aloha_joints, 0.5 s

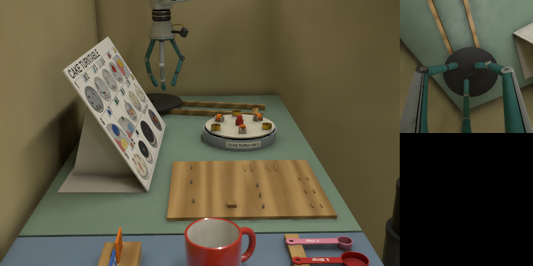R joints 59 80 -64 85 85 -84 -4, 475 -654 84, 0 0 -100, 99 14 0, 49, tips 0 -32 200, 27 15 200, -26 15 200. Torso joints 408. Base. Camera 928 748 459, -36 -87 -35, -92 38 -1
[1.034, 1.392, -1.120, 1.483, 1.483, -1.470, -0.069, 0.28, 0.000, -0.032, 0.200, 0.027, 0.015, 0.200, -0.026, 0.015, 0.200, 0.408, 0.000, 0.000, 0.000]

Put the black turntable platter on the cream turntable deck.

[1.072, 1.271, -1.080, 1.305, 1.425, -1.530, 0.507, 0.64, 0.000, -0.065, 0.200, 0.056, 0.032, 0.200, -0.056, 0.033, 0.200, 0.408, 0.000, 0.000, 0.000]
